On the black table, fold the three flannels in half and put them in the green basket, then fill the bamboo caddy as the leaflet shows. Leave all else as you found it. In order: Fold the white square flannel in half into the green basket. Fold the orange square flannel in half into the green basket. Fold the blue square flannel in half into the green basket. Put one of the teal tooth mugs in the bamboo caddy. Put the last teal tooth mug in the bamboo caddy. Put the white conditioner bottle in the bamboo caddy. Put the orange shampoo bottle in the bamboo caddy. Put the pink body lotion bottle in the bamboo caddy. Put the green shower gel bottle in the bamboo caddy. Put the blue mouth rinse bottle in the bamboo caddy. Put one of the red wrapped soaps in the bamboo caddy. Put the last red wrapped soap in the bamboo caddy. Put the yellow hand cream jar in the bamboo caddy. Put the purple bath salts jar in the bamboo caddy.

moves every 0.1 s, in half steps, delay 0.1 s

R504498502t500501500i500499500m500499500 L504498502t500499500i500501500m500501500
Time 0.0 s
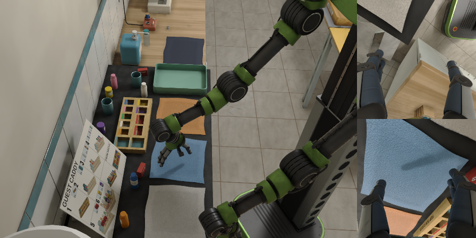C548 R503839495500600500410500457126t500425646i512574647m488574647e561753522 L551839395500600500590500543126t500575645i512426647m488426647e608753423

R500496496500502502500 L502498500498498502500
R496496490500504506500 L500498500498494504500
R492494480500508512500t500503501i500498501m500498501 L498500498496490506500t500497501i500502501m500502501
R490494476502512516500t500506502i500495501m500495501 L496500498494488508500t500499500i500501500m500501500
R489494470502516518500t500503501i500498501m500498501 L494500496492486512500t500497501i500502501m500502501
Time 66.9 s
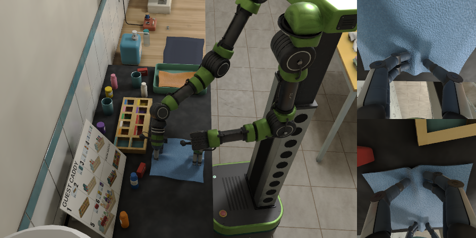C548 R483851507500600500511500599027t500477645i512521646m488521646e549768576 L530851502500600500512500599027t500523645i512479646m488479646e612779497

Rm500504502 Lt500504502m500497502
Rt500498501i500502501m500503501 Lt500500501i500499501m500500501
Rt500506498i500496499m500496499 Lt500493498i500505499m500504499
Rt500512496i500492498m500492498 Lt500484494i500512496m500512496
Rt500515495i500490497m500490497 Lt500481492i500515495m500514495
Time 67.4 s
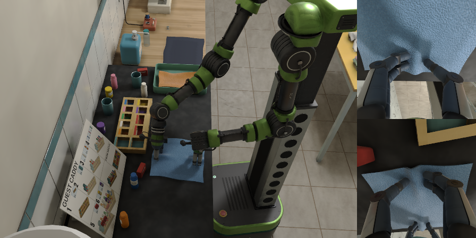C548 R483851507500600500511500599026t500478645i512521646m488522646e549768576 L530851502500600500512500599025t500521645i512480646m488479646e612779497

Rt500510497 Lt500488496i500511497m500511497
Rt500503500i500493499m500495499 Lt500498500i500504500m500504500
Rt500498502i500497500m500499501 Lt500502502i500500501m500500501
Lt500502502i500499501m500500501
Rt500495502i500500501m500502501 Lt500505503i500497502m500497502
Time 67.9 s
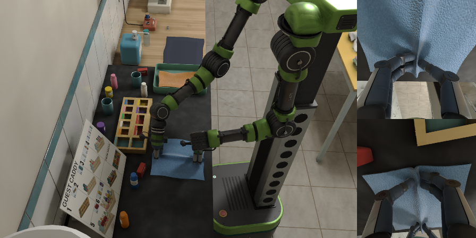C548 R483851507500600500511500599010t500488643i512516645m488514645e549768576 L530851502500600500512500599006t500511642i512489644m488488644e612779497

Rt500493503i500502502m500503502 Lt500506503i500495502m500495502
Rt500492503m500504502 L502500499t500506503i500495502m500495502
Rt500498501i500500501m500501501 Lt500501501i500498501m500498501
Rt500506498i500495498m500496499 Lt500496499i500502500m500502500
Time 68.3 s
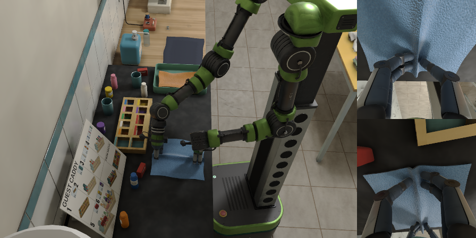C548 R483851507500600500511500599015t500484645i512516646m488515646e549768576 L530851502500600500512500599012t500516645i512487645m488487645e612779497

Rt500512495i500491496m500492497 Lt500491497i500505499m500505499
Rt500511496i500491497 Li500505499
Rt500515493i500487495m500488495 Lt500486494i500511496m500511496
Rt500521488i500481492m500481492 Lt500479488i500518492m500518492
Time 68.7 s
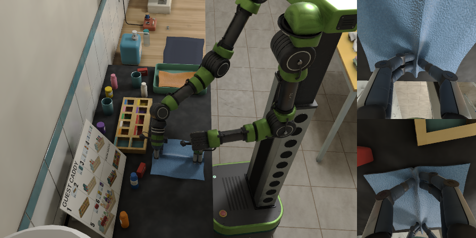C548 R483851507500600500511500599004t500491642i512512645m488511644e549768576 L530851501500600500512500599004t500510643i512489645m488489645e612779497

Rt500521488i500480492m500481492 Lt500477486i500520491m500520491
Rt500521488
Rm500482492
Ri500480491
Rt500522487
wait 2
R500490500 L502490501
R501478502 L502480501
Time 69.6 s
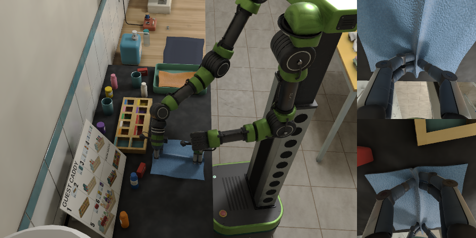C548 R483851507500600500511500599002t500492642i512511645m488510644e549768576 L530851501500600500512500599002t500509642i512490645m488491644e612779497

R501468502 L502470501i500520491
R502464501 L501464502
R502460501 L502460501
R502458501 L502458501
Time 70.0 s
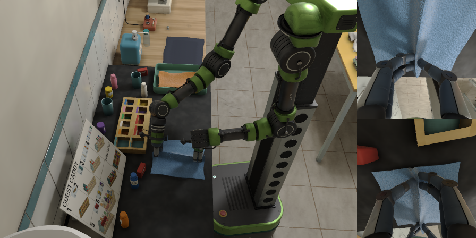C548 R483845507500600500511500599002t500492642i512511645m488510644e551769577 L530845501500600500512500599002t500509643i512490645m488491644e613779497

R501454502 L502456501
R501452502 L501452502t500477486
R501446502 L501448502
R502442501 L501444502
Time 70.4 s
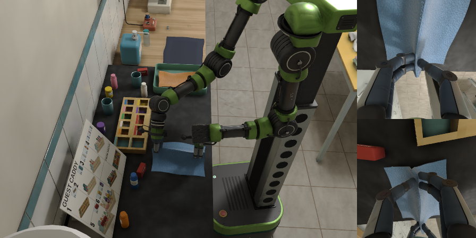C548 R483837507500600500511500599002t500492642i512511645m488510644e552770578 L530837501500600500512500599002t500509643i512490645m488491644e614779497

R501438504 L502440506
R500438508 L500438508
R500438515 L500438515
R498440521 L497440520
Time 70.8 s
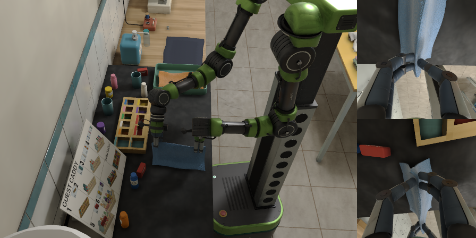C548 R483827508500600500511500599002t500492642i512511645m488510644e553770579 L530827502500600500512500599002t500509643i512490645m488491644e613779497

R498444528 L498444528
R496448535 L496448535499498498500
R497456538500498500500 L496456543
R495462541500496500500 L495462545500496500500
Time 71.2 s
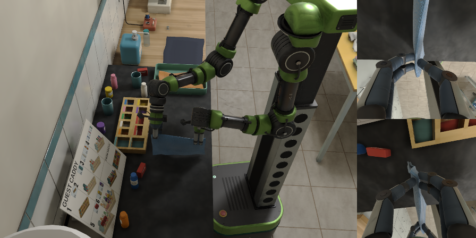C548 R482819512500600500511500599002t500492642i512511645m488510644e553771581 L529819507500600500511500599002t500509642i512490645m488491644e612779496

R495470541 L497470547
R495476541500496500500 L497476547500496500500
R497482538 L498482544
R499486538 L498486542
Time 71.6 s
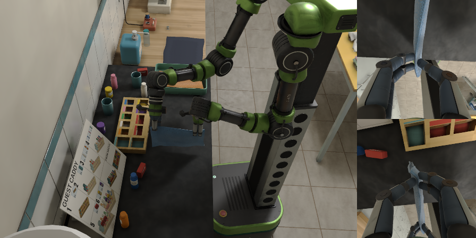C548 R481813520500600499509501600002t500492642i512511645m488510644e554772584 L528813515500600499509501600002t500509642i512490645m488491644e610779495

R498488536500498500500 L497488540502498501500
R498490534 L497492538
R497492532502498499500 L499494538500498500500
R498494530502498499500 L498494536500498500500
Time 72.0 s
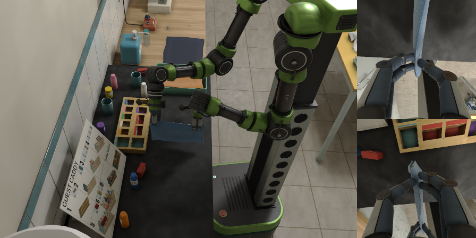C548 R480812526500600500508500600002t500492642i512511645m488510644e555773587 L527812522500600500508500600002t500509642i512490645m488491644e609779494

R498496528 L499496534
R499498525500498500500 L498498530
R499498519 L500498521
hold
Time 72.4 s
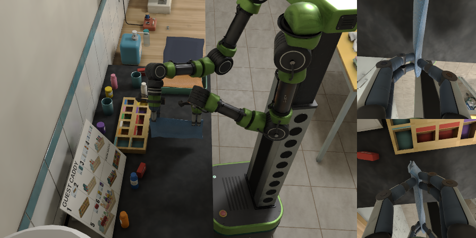C548 R480812530500600500507500600002t500492642i512511645m488510644e555773588 L527812527500600500507500600002t500509642i512490645m488491644e607780494

hold
L502500501
hold
L502500501500498500500
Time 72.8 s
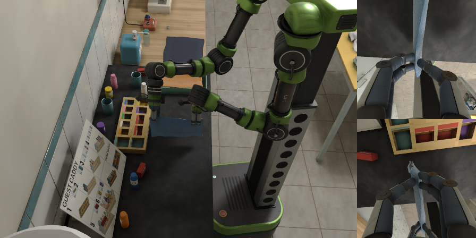C548 R480811530500600500507500600002t500492642i512511645m488510644e555773588 L527812528500600500507500600002t500509642i512490645m488491644e607780494

hold
hold
hold
hold
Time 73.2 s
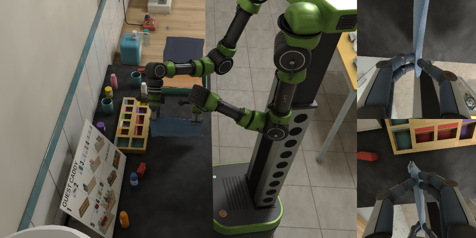C548 R480811530500600500507500600002t500492642i512511645m488510644e555773588 L527812528500600500506500600002t500509642i512490645m488491644e607780494

hold
hold
hold
hold
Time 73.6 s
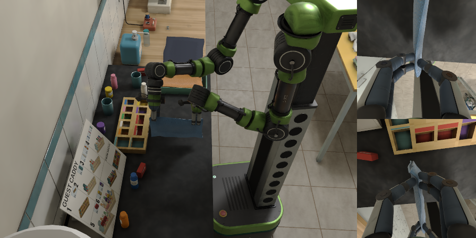C548 R480811530500600500507500600002t500492642i512511645m488510644e555773588 L527812528500600500506500600002t500509642i512490645m488491644e607780494

hold
hold
hold
hold
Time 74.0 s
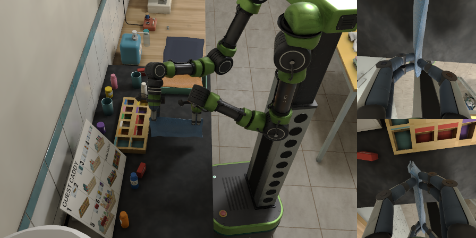C548 R480811530500600500507500600002t500492642i512511645m488510644e555773588 L527812528500600500506500600002t500509642i512490645m488491644e607780494

hold
hold
hold
hold
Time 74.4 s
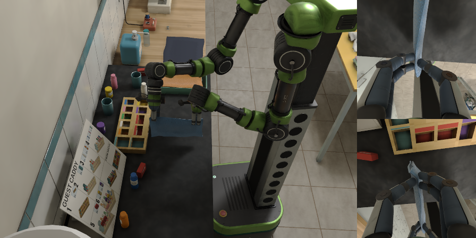C548 R480811530500600500507500600002t500492642i512511645m488510644e555773588 L527812528500600500506500600002t500509642i512490645m488491644e607780494

hold
hold
B500498500
B498490500
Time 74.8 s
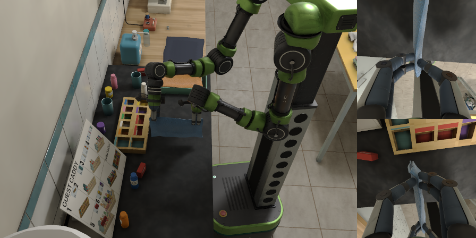C548 R480811530500600500507500600002t500492642i512511645m488510644e555773589 L527812528500600500506500600002t500509642i512490645m488491644e607780494

B496479500
B493467500
R504498513 B492456499
B490447499
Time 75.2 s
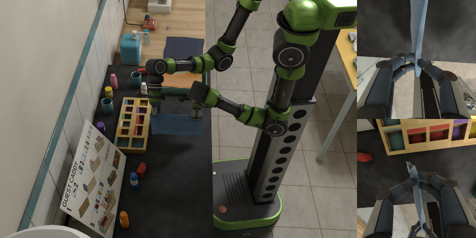C548 R480812542500600501507499600002t500492642i512511645m488510644e556774602 L527812540500600500506500600002t500509643i512490645m488491644e608780507

B489440500
B488437500
B488436499
B488437499
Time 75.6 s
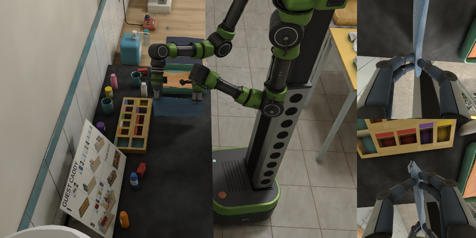C548 R482811571500600500507500600002t500492642i512511645m488510644e557773628 L529811568500600500507500600002t500509642i512490645m488491644e609780533

B488440500
B489446500
B491453499
B493463499
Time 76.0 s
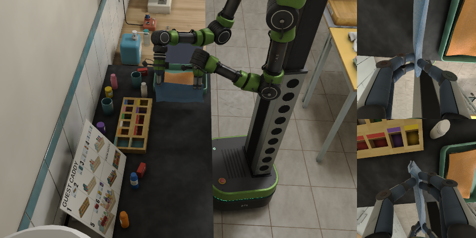C548 R483811592500600500507500600002t500492642i512511645m488510644e558773647 L530811590500600499507501600002t500509642i512490645m488491644e610780552

B495474500
B497486500
hold
hold
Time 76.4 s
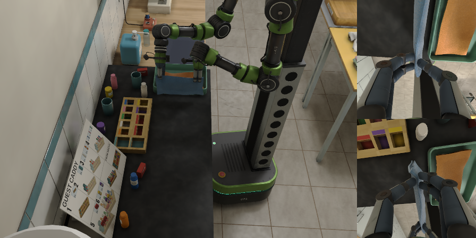C548 R483812602500600500507500600002t500492642i512511645m488510644e559773659 L531812600500600499507501600002t500509642i512490645m488491644e611780565

hold
hold
hold
hold
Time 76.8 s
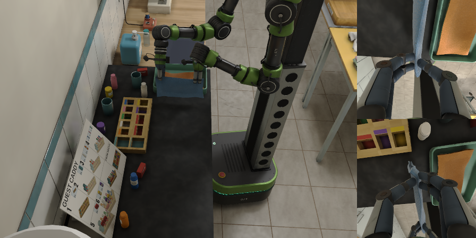C548 R484812601500600500507500600002t500492642i512511645m488510644e559773659 L531812598500600500507500600002t500509642i512490645m488491644e611780564

hold
hold
hold
hold
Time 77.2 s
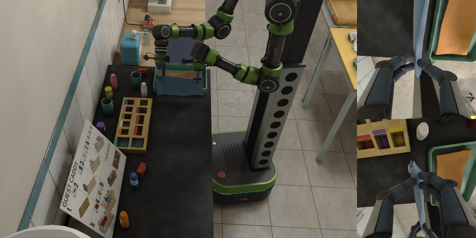C548 R484812602500600500507500600002t500492642i512511645m488510644e559773659 L531812599500600500507500600002t500509642i512490645m488491644e611780565

hold
hold
hold
hold
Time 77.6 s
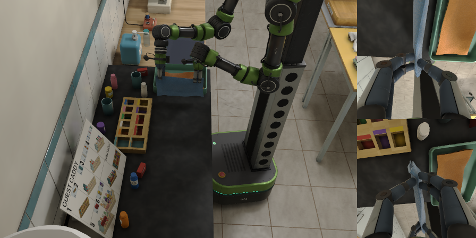C548 R484812601500600500507500600002t500492642i512511645m488510644e559773659 L531812599500600500507500600002t500509642i512490645m488491644e611780565

hold
hold
hold
hold
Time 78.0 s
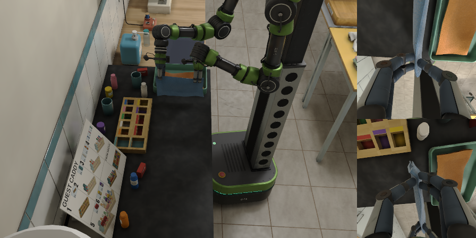C548 R484812601500600500507500600002t500492642i512511645m488510644e559773659 L531812599500600500507500600002t500509642i512490645m488491644e611780565

hold
hold
hold
hold
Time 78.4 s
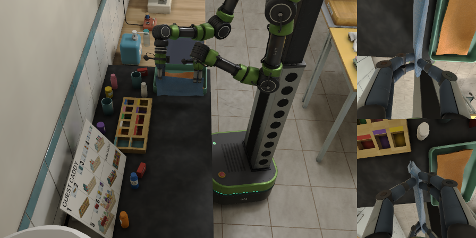C548 R484812602500600500507500600002t500492642i512511645m488510644e559773659 L531812599500600500507500600002t500509642i512490645m488491644e611780564

R503498510 L501500510
R501498518 L502500520
R501498525 L502498529
R502498529 L503498530
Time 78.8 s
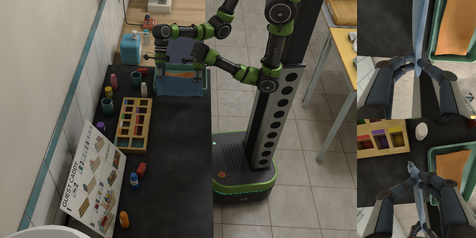C548 R483811604500600500507500600002t500492642i512511645m488510644e560774660 L531812601500600500507500600002t500509642i512490645m488491644e610780564

R502500529 L502498533
R503500530 L502500533
R501500531 L502500535
R501500531 L504500534
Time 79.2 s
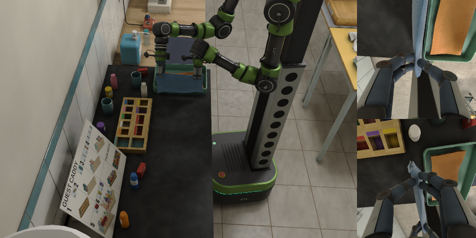C548 R484812609500600500507500600002t500492642i512511645m488510644e561775662 L531812607500600500507500600002t500509642i512490645m488491644e608780564

R502500533 L503500537
R502500535 L503500537
R503500537 L503500539
R503502537 L504502541
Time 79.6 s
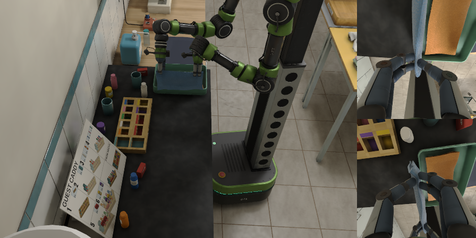C548 R483812614500600500507500600002t500492642i512511645m488510644e563775664 L531812613500600499507500600002t500509642i512490645m488491644e607780565

R503506539 L504506541
R505510538 L505510538
R504518534 L504518534
R505524530 L505524530
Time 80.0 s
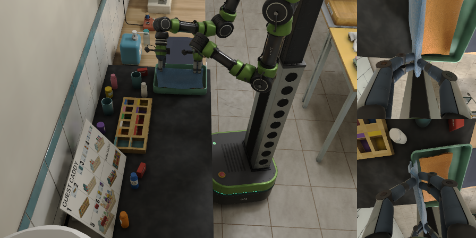C548 R484813620500600500507500600002t500492642i512511645m488510644e564776666 L531813619500600499507501600002t500509642i512490645m488491644e605780565

R505528524 L504530526
R504530522 L504530522
R502528522498500501500 L504528522
R503528524 L503526524498500501500
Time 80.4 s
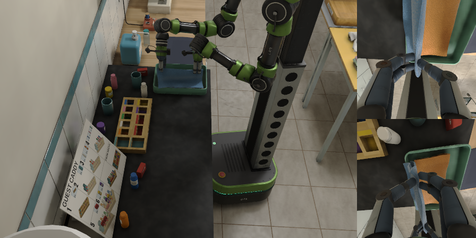C548 R484818625500600500507500600002t500492642i512511645m488510644e566777668 L531818624500600500507500600002t500509642i512490645m488491644e604780566

R504526526496500501500 L503526524496500501500
R504524526494500502500 L504526526
R504522526 L506524525496500501500
R504522528494500502500 L506522527496500501500
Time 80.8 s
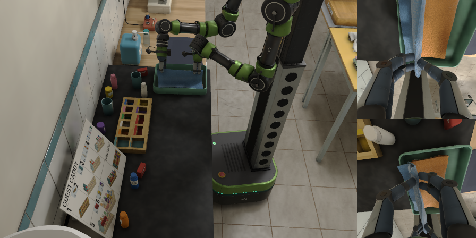C548 R484823630500600497507503600002t500492642i512511645m488510644e569777670 L532823628500600497507503600002t500509642i512490645m488491644e603780567

R507522529 L504520528494500502500
R505520530496500499500 L505520530
R505520530496500499500 L503520530496500501500
R504520528494500500500 L505520530496500501500
